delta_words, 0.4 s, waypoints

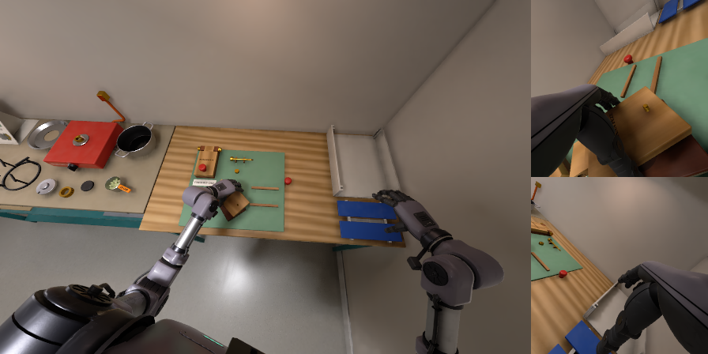R 385 572 147, -7 94 33, -21 -34 92, 96, tips 15 -12 123, 26 105 124, 5 106 125, -16 106 122, -40 102 103. L -164 809 288, 3 100 7, -75 7 -65, 96, tips 15 21 119, 26 -104 125, 5 -97 125, -15 -96 122, -39 -99 105. Base. Camera 1720, 0 90 43, 100 0 0

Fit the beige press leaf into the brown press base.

R right 0t500500500i500500500r500500500 L right 0 tipaway 0 close 7t500486505i499508502m500497501r500502500l500498499 B500500500
